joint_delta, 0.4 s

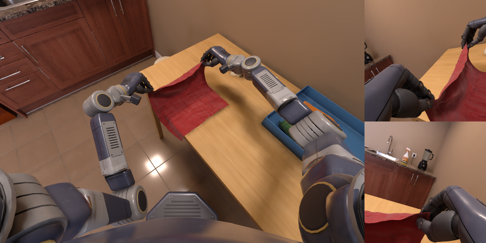R joints 31 58 -72 49 120 -25 -52, 722 -105 997, 33 51 -80, 78 32 53, 0, tips 20 46 122, 21 58 126, 4 51 124, -13 49 121, -27 51 109. L joints -39 15 54 103 31 -64 -26, 550 135 1010, 34 -40 -85, -90 12 -42, 0, tips 15 -43 125, 23 -49 125, 4 -50 127, -12 -47 121, -28 -49 109. Torso joints 676. Base. Head 0 60. Camera 102 0 1521, 50 0 -87, 0 -100 0

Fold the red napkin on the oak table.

R581483467575466480518500t498521489i499482492m500496498l500500500 L403386482570461589639500t504470486i496517492m501510495r500500500l500500500
